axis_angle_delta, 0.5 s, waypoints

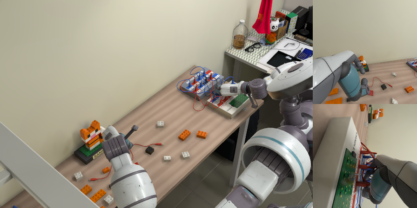R 658 -367 58, 70 -47 -54, 61 78 11, 0, tips 20 43 134, 28 67 136, 9 56 79. L 636 401 277, 1 -58 -82, -100 0 -1, 6, tips 24 -39 133, 26 -77 135, 9 -54 93. Camera -244 1157 1560, 50 -54 -68, -74 -67 -1

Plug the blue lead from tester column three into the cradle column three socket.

right position: 0.1 -0.2 -0.8; rotation: 0.14 0.62 -0.77 0.1; thumb: 0.5 1.7 -0.8; index: 0.3 -1.5 -0.9; middle: 0.0 0.0 0.0
left position: 0.1 0.0 0.0; gripper: 0.6; thumb: 0.0 0.0 0.0; index: 0.0 0.0 0.0; middle: 0.0 0.0 0.0
